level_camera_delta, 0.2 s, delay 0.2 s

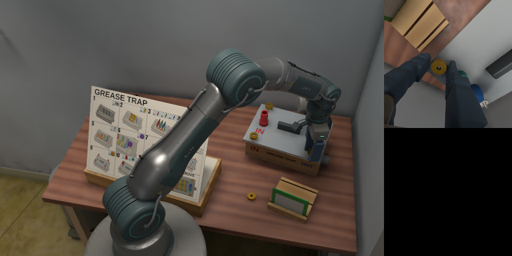R 334 1058 908, 0 100 0, -5 0 100, 35. Base. Camera 1197, -4 72 69, 100 6 0

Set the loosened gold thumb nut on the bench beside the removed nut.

R513499494500605500500 B500500500
